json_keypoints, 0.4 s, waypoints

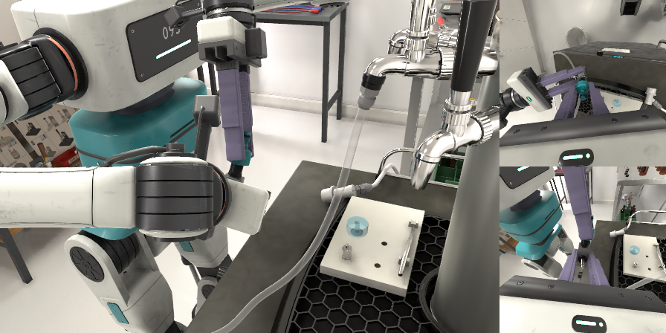R 365 -191 1057, -32 74 -59, 95 22 -23, 26. L 369 -159 1113, 24 -39 -89, -20 87 -44, 30. Base. Camera 652 -597 1417, -44 72 -54, 87 48 -7
{"right": {"points": [402.8, -280.6, 1128.1, 343.1, -196.4, 1062.7, 386.4, -186.2, 1052.2]}, "left": {"points": [341.2, -111.9, 1219.3, 364.5, -137.2, 1101.6, 374.5, -181.4, 1123.9]}, "base": [0.0, 0.0, 0.000]}

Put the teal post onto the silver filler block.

{"right": {"points": [402.8, -281.0, 1127.7, 355.1, -194.4, 1059.0, 374.0, -189.8, 1054.5]}, "left": {"points": [341.5, -110.9, 1220.1, 363.3, -130.6, 1099.5, 375.8, -185.8, 1127.3]}, "base": [-0.4, 0.0, 0.000]}
